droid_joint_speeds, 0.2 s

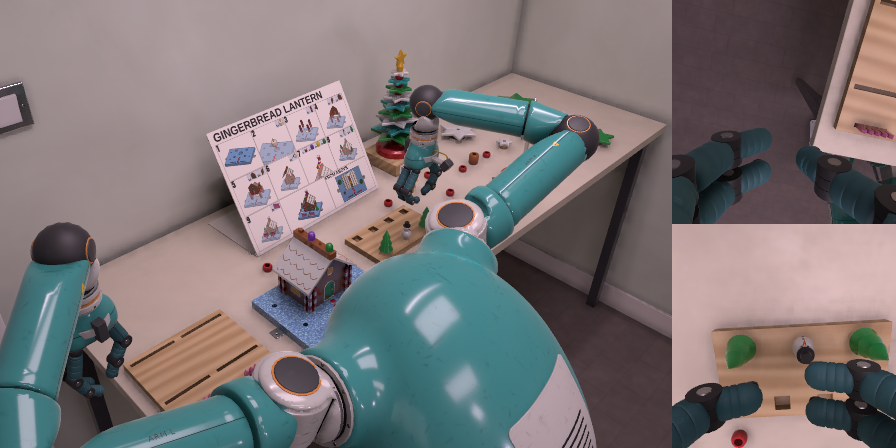R joints 118 136 -80 126 110 -92 -62, 308 -467 127, 0 1 -100, 17 99 1, 24, tips 0 -21 129, 12 20 131, -12 20 130. L joints 133 108 -71 125 -61 103 -39, 372 328 204, 1 -1 -100, 0 -100 1, 15, tips 0 16 145, 12 -16 147, -12 -16 147. Torso joints 331. Base. Camera -289 640 937, 49 -65 -58, -80 -60 0

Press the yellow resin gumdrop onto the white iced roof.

[-0.08, 0.17, -0.35, -0.54, -0.19, 0.16, -0.79, 0.81, 0.000, 0.000, 0.000, 0.000, 0.000, 0.000, 0.000, 0.000, 0.000, 0.00, 0.00, 0.00, 0.00, 0.00, 0.00, 0.00, 0.88, 0.000, 0.000, 0.000, 0.000, 0.000, 0.000, 0.000, 0.000, 0.000, -0.001, 0.000, 0.000, 0.00]
